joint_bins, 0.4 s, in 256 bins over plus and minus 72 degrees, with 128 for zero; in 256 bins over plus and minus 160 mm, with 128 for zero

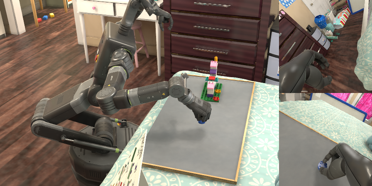R joints 132 106 -92 98 92 -66 16, 462 -582 74, 8 24 -97, 94 -34 -1, 6, tips 15 31 125, 16 60 126, 7 45 65, -10 42 58, -22 41 52. L joints 132 72 -60 140 90 -110 78, 415 277 194, 5 1 -100, -96 -26 -5, 28, tips 15 -25 124, 24 -69 125, 6 -69 125, -10 -40 66, -21 -39 59. Torso joints 51. Base. Camera 135 -1948 1000, 3 87 -49, 100 -7 -5

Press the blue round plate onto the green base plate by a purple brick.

123 102 126 114 150 130 100 0 128 128 128 128 127 128 128 127 129 128 128 129 128 128 128 128 128 128 128 128 128 128 74 128 128 128 128 128 128 128 128 128 128 128 128 128 128 128 128 128 128 128
